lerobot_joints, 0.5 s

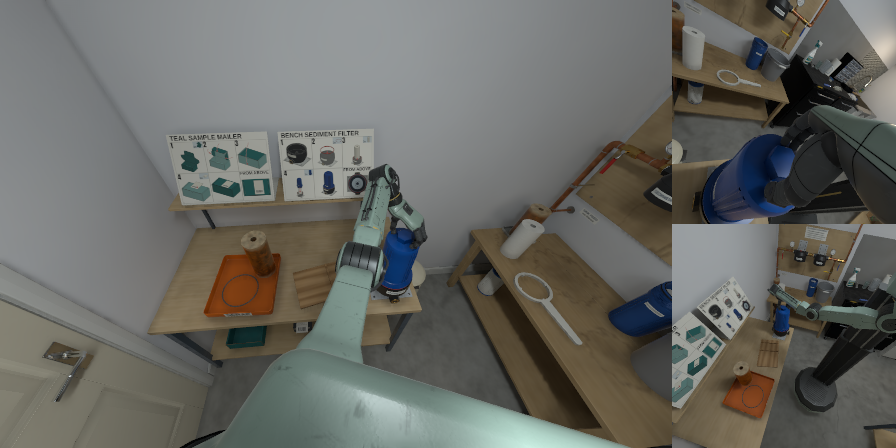R joints 91 60 40 -37 -108 97, -51 -694 373, 0 0 -100, -96 29 0, 68, tips 20 14 149, 27 101 150, 5 101 150, -16 98 145. Torso joints 799. Base. Head -75 46. Camera 52 -77 1020, 19 -67 -72, -96 -27 0
{"j1.pos": 90.6, "j2.pos": 59.9, "j3.pos": 39.5, "j4.pos": -37.3, "j5.pos": -107.6, "j6.pos": 97.4, "grip.pos": 59, "thumb_x.pos": 20.1, "thumb_y.pos": 13.8, "thumb_z.pos": 148.5, "index_x.pos": 26.6, "index_y.pos": 101.1, "index_z.pos": 149.8, "middle_x.pos": 5.4, "middle_y.pos": 101.4, "middle_z.pos": 149.5, "ring_x.pos": -16.1, "ring_y.pos": 98.4, "ring_z.pos": 145.4, "t1.pos": 798.8, "forward.pos": 0.0, "left.pos": 0.0, "turn_left.pos": 0.0, "pan.pos": -74.5, "tilt.pos": 45.9}

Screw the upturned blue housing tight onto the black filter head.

{"j1.pos": 91.3, "j2.pos": 47.0, "j3.pos": 65.5, "j4.pos": -36.8, "j5.pos": -100.9, "j6.pos": 67.0, "grip.pos": 31, "thumb_x.pos": 19.9, "thumb_y.pos": 27.4, "thumb_z.pos": 147.4, "index_x.pos": 26.8, "index_y.pos": 91.0, "index_z.pos": 149.6, "middle_x.pos": 5.4, "middle_y.pos": 94.5, "middle_z.pos": 149.4, "ring_x.pos": -16.2, "ring_y.pos": 95.3, "ring_z.pos": 145.4, "t1.pos": 798.6, "forward.pos": 0.1, "left.pos": 0.0, "turn_left.pos": 0.0, "pan.pos": -74.4, "tilt.pos": 45.9}
